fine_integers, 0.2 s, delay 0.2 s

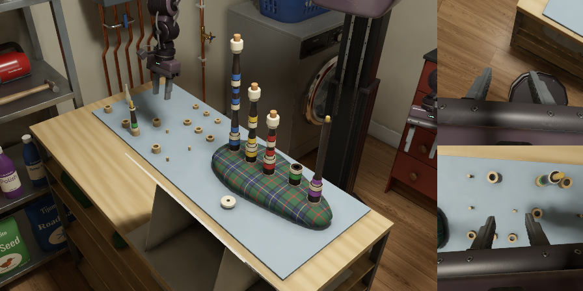R 521 -414 181, 20 -1 -98, -5 -100 0, 45. L 260 351 141, 34 6 -94, 18 -98 0, 56. Base. Camera 1388 502 903, -63 -49 -60, -61 79 0
52135,-41359,18144,31235,-853,3151,4527,25974,35098,14136,-30520,-2708,-5445,5598,0,0,0

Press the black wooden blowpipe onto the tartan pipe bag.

56186,-49152,17680,31211,-854,3163,4527,26013,35065,14134,-30525,-2708,-5436,5598,-1,-6,0
